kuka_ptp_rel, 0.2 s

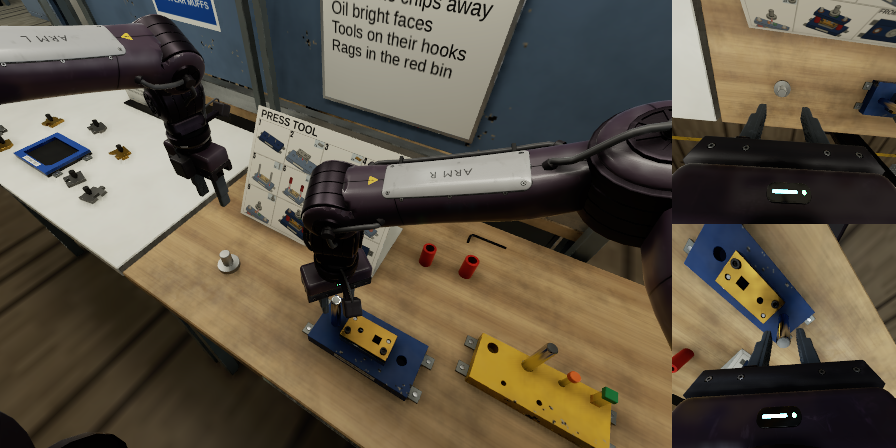R joints 100 -2 -112 90 -67 10 151, 417 69 118, 0 0 -100, -51 86 0, 34. L joints 123 42 -137 81 -71 27 104, 554 349 223, 0 0 -100, -34 -94 0, 49. Torso joints 800. Base. Camera 135 17 669, 65 12 -75, 18 -98 0

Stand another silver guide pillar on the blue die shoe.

R: PTP_REL {A1 4.40, A2 4.13, A3 2.73, A4 5.01, A5 -2.47, A6 2.74, A7 0.16}
L: PTP_REL {A1 0.15, A2 -0.11, A3 0.04, A4 -0.02, A5 -0.18, A6 0.11, A7 0.00}
SET_torso({t1 -1.5})
